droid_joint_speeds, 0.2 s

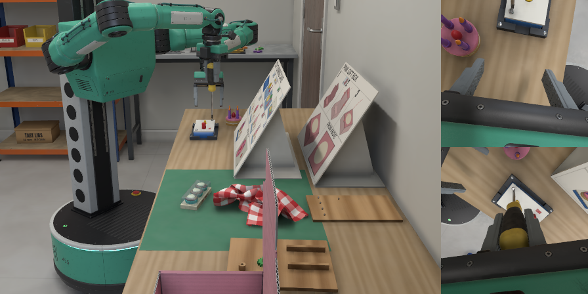R joints 114 10 -99 92 113 -85 -7, 528 56 188, 0 -1 -100, 100 -7 0, 29. L joints 93 56 -97 137 73 -60 32, 452 125 68, 29 -40 -87, -81 -59 0, 85. Torso joints 468. Base. Camera 1686 -1381 582, -58 74 -34, 79 61 -1

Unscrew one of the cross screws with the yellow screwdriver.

[0.17, -0.03, -0.22, -0.01, 0.20, 0.16, 1.84, 0.99, 0.00, 0.00, 0.00, 0.00, 0.00, 0.00, 0.00, 0.23, 0.000, 0.000, 0.000, 0.00]
